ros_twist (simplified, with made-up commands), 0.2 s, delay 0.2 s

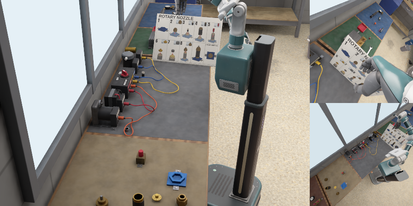R 559 -371 335, -13 35 -93, 40 -84 -37, 50, tips 15 15 124, 21 79 125, 4 79 125, -12 80 122, -27 82 109. Base. Camera -463 1843 1128, 40 -75 -52, -88 -47 0

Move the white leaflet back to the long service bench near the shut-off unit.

twist: {linear: {x: -0.036, y: -0.253, z: -0.020}, angular: {x: 0.18, y: 0.12, z: -0.31}}
gripper: {position: 0.051}
thumb: {thumb_x: 0.000, thumb_y: 0.000, thumb_z: 0.000}
index: {index_x: 0.000, index_y: 0.000, index_z: 0.000}
middle: {middle_x: 0.000, middle_y: 0.000, middle_z: 0.000}
ring: {ring_x: 0.000, ring_y: 0.000, ring_z: 0.000}
little: {little_x: 0.000, little_y: 0.000, little_z: 0.000}
cmd_vel: {linear: {x: 0.000, y: 0.000}, angular: {z: 0.00}}
